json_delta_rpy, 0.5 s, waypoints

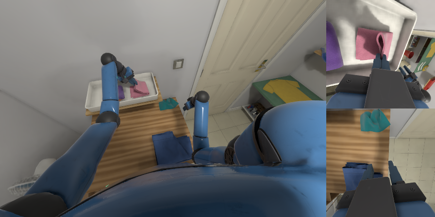R 491 -313 1064, 34 6 -94, 17 -98 0, 45. L 695 28 1210, 10 -43 -90, -1 -90 43, 5. Base. Camera 98 -18 1749, 53 -14 -84, -26 -97 0

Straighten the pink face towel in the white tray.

{"right": {"position": {"x": -0.1, "y": 0.0, "z": 0.1}}, "left": {"position": {"x": -0.4, "y": 25.6, "z": -27.7}, "rotation": {"roll": -7.9, "pitch": 2.4, "yaw": -0.5}, "grip": 0.04}}
